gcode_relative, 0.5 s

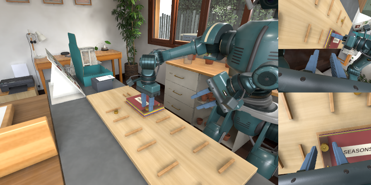R 450 -253 67, 2 0 -100, 6 -100 0, 40. L 389 -38 170, 13 -76 -64, 11 -63 77, 30. Base. Camera 809 232 423, -49 -76 -43, -84 55 -1

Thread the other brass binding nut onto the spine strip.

T1 G91 G1 X7.9 Y-6.2 Z20.4 A0.0 B-0.1 C5.6 S39.7
